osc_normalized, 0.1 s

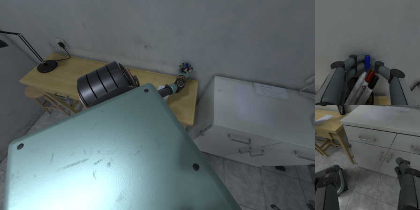R 497 -328 146, 37 70 -61, 90 -44 4, 126, tips 0 -75 146, 12 74 147, -12 74 147. L 626 546 149, 80 59 -5, 59 -78 21, 9, tips 0 13 145, 12 -13 147, -12 -13 147. Camera 86 58 741, 25 44 -86, 87 -50 0

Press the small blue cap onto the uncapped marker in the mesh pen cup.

[0.000, 0.000, 0.000, 0.000, 0.000, 0.000, -1.00, 0.000, 0.000, 0.000, 0.000, 0.000, 0.000, 0.000, 0.000, 0.000, 0.002, 0.001, -0.021, -0.006, -0.004, 0.005, 1.00, 0.000, 0.000, 0.000, 0.000, 0.000, 0.000, 0.000, 0.000, 0.000]
